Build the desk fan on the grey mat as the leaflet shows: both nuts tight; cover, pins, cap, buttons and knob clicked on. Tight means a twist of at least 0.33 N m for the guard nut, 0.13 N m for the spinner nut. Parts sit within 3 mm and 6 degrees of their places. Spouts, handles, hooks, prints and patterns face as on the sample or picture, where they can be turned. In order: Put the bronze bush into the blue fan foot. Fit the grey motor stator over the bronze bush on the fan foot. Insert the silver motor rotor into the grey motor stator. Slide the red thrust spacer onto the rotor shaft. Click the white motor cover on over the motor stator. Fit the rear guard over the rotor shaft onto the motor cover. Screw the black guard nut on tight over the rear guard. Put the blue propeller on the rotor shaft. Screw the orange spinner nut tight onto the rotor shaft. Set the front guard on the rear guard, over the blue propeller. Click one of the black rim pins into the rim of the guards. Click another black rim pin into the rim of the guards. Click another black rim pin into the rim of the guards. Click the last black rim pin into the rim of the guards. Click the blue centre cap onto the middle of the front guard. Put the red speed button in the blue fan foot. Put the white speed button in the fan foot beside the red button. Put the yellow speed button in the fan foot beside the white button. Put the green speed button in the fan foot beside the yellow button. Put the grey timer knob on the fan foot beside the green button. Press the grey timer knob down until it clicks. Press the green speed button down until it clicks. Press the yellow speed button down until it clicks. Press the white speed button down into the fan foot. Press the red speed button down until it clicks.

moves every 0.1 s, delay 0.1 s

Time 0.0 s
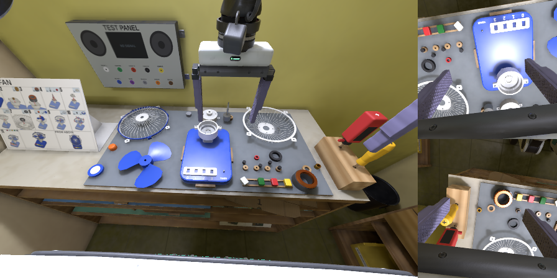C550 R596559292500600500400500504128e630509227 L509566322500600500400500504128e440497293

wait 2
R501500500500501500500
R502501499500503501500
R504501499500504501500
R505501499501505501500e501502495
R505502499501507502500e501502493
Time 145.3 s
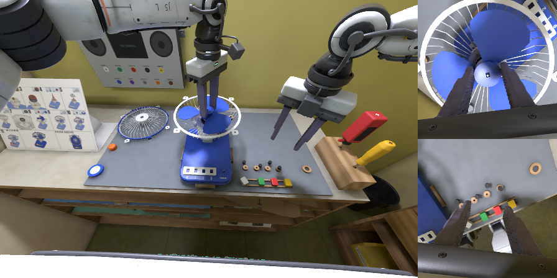C550 R554583316500600500580500440057e612505268 L497580348500600499443499418046e440510300

hold
L500502499
hold
L500502500500500500500
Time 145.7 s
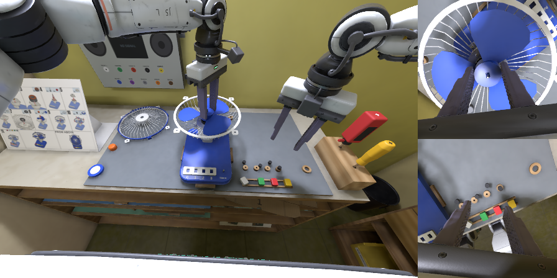C550 R554583316500600500580500440057e612505269 L497581348500600499443499418046e439510300

L500502500500499500500
L500502500500494500500e501497499
L500502500500488500500
L500502500499485500500
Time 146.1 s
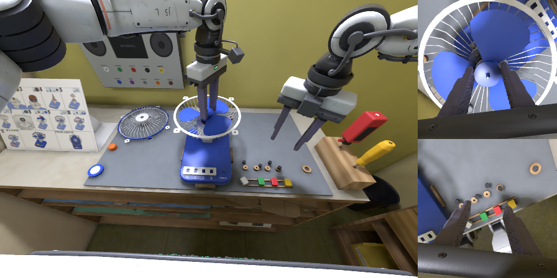C550 R554583316500600500580500440057e612505269 L497581348500600500448500414046e440509300

L500502500499484500500
L500502500500484500500
L500502500500484500500
L500502500499484500500
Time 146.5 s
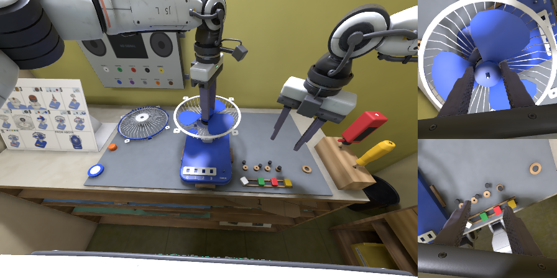C550 R554583316500600500580500440057e612505269 L497581348500600500470500405046e440508299

L500502500499484500500
L500502500499484500500
L500502500500484500500
L500502500500484500500
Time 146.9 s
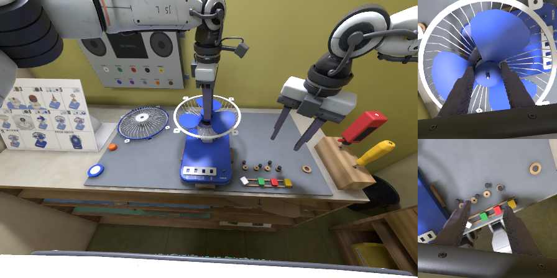C550 R554583316500600500580500440057e612505269 L497581348501600500494500400046e440508299

L500502500499485500500
L500502500499491500500
hold
hold
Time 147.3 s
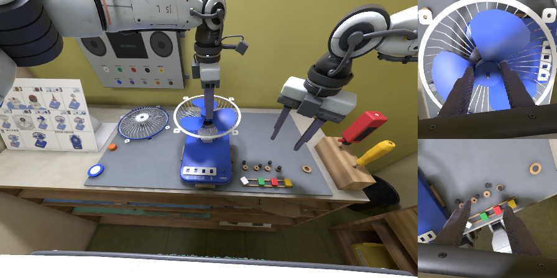C550 R554583316500600500580500440057e612505269 L497581349501600500510500401046e441508299

R500500500500500500460 L499502500499500500510
R500500500500500500460 L499502500499500500509
R500500500500500500460
L500501500
